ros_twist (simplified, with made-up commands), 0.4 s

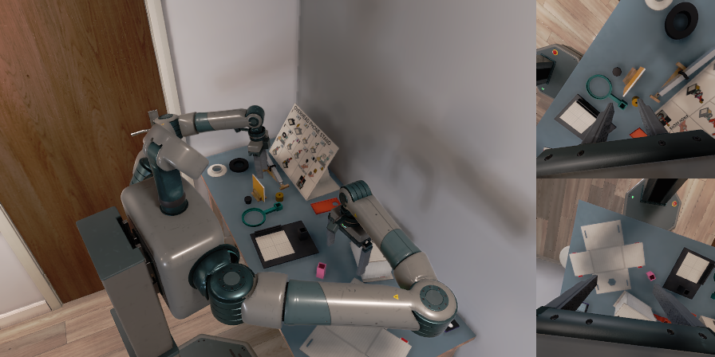R 489 -184 272, 0 0 -100, 0 100 0, 128. L 560 398 175, 3 -11 -99, 77 64 -5, 54. Base. Camera -147 -739 1317, 41 63 -66, 83 -56 -2

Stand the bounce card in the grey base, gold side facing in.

right_twist: {linear: {x: 0.000, y: 0.000, z: 0.000}, angular: {x: 0.00, y: 0.00, z: 0.00}}
right_gripper: {position: 0.128}
left_twist: {linear: {x: 0.000, y: 0.035, z: -0.045}, angular: {x: -0.07, y: -0.05, z: -0.71}}
left_gripper: {position: 0.036}
cmd_vel: {linear: {x: 0.000, y: 0.000}, angular: {z: 0.000}}
